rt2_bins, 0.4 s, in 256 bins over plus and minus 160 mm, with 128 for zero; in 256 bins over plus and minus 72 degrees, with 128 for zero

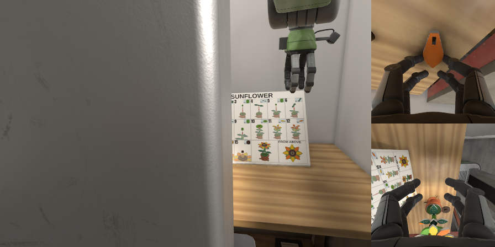R 472 -287 319, 0 0 -100, -100 1 0, 49, tips 18 -33 147, 18 32 147, -18 32 146, -18 -32 147. L 541 499 22, 34 14 -93, -39 92 0, 35, tips 18 25 146, 18 -26 146, -18 -17 144, -18 17 144. Base. Camera -217 -128 402, 94 24 -26, 23 -97 -7

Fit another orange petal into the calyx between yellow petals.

0 128 128 128 128 128 128 156 128 128 128 128 128 128 128 128 128 128 128 128 128 104 173 129 128 120 213 128 128 129 128 128 129 128 127 129 128 128 128 128 128 128
